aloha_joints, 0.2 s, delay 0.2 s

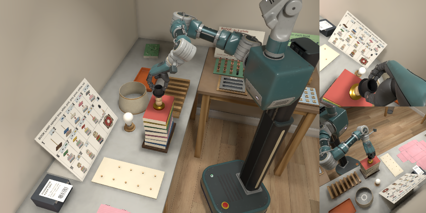R joints 102 44 -84 121 68 -107 101, 496 -119 342, -1 1 -100, 87 -50 -1, 32, tips 15 23 124, 24 69 125, 7 71 125, -10 43 56, -22 42 51. Torso joints 718. Base. Camera 690 728 1054, -16 -70 -69, -97 24 -1
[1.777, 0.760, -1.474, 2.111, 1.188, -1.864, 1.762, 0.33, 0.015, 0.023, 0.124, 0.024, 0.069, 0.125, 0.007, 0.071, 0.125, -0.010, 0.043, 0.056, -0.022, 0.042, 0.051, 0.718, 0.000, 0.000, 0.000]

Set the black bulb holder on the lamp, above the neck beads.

[1.799, 0.762, -1.502, 2.111, 1.200, -1.848, 1.768, 0.43, 0.015, 0.018, 0.124, 0.025, 0.074, 0.125, 0.007, 0.076, 0.125, -0.010, 0.042, 0.056, -0.022, 0.042, 0.051, 0.719, 0.000, 0.000, 0.000]
